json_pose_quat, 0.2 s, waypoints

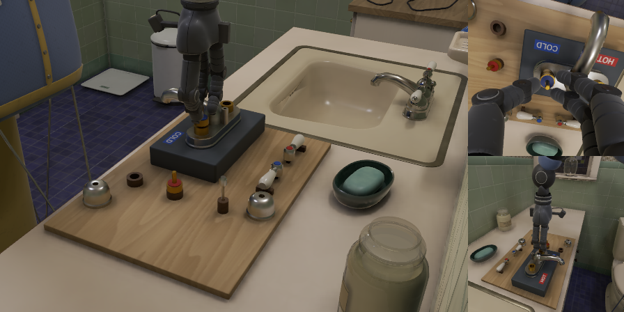R 576 33 125, 0 1 -100, -23 97 1, 18, tips 0 -20 177, 15 24 180, -15 18 178. Camera 1051 -683 543, -42 75 -52, 86 51 3
{"arm": {"position": [0.576, 0.033, 0.125], "rotation": [0.000, -0.116, 0.993, 0.003], "gripper": 0.018, "thumb": [0.000, -0.020, 0.177], "index": [0.015, 0.024, 0.180], "middle": [-0.015, 0.018, 0.178]}}

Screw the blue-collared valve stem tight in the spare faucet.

{"arm": {"position": [0.578, 0.031, 0.124], "rotation": [-0.001, -0.311, 0.950, 0.004], "gripper": 0.016, "thumb": [0.000, -0.019, 0.177], "index": [0.015, 0.018, 0.178]}}
